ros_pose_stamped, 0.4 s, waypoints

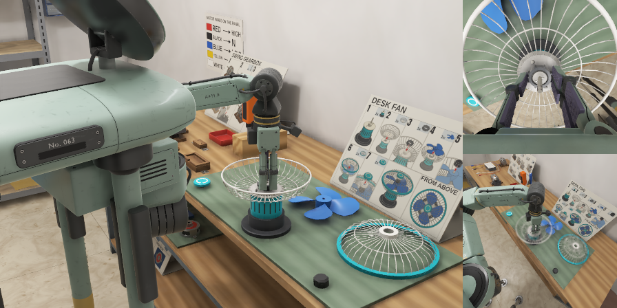R 588 57 147, 0 0 -100, -58 -81 0, 44. Base. Camera -253 -829 704, 59 72 -37, 77 -64 -2
pose: {position: {x: 0.5877, y: 0.0573, z: 0.1470}, orientation: {x: -0.952, y: 0.306, z: 0.000, w: 0.000}}
gripper: {position: 0.0442}
base: {forward: 0.0000, left: 0.0000, turn_left: 0.000}

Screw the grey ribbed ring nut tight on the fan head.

gripper: {position: 0.0554}
base: {forward: 0.0000, left: 0.0002, turn_left: 0.000}
